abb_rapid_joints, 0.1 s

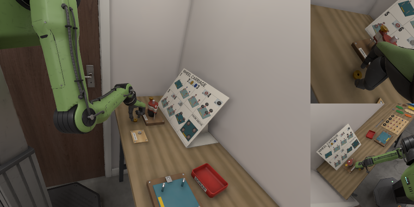R joints -19 19 110 -57 30, 382 -275 30, 0 0 -100, 95 -32 0, 19, tips 15 23 124, 15 71 125, 7 43 74, -10 40 66. Torso joints 883. Base. Camera -287 -607 533, 83 28 -47, 38 -92 12
MoveAbsJ [-18.8,18.6,110.0,-57.1,30.0], vmax, fine, tool0;
g_MoveTo 19.1;
Set_thumb [14.6,23.1,124.1];
Set_index [14.8,71.0,125.5];
Set_middle [6.6,43.5,73.7];
Set_ring [-10.2,40.4,66.2];
Set_torso [882.7];
Set_base [0.0,0.0,0.0];

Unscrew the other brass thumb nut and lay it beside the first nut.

MoveAbsJ [-18.5,20.6,118.4,-66.4,33.5], vmax, fine, tool0;
g_MoveTo 18.9;
Set_thumb [14.8,23.7,124.2];
Set_index [14.6,70.8,125.4];
Set_middle [6.5,43.7,74.0];
Set_ring [-10.1,40.4,66.3];
Set_base [-0.1,0.0,0.0];
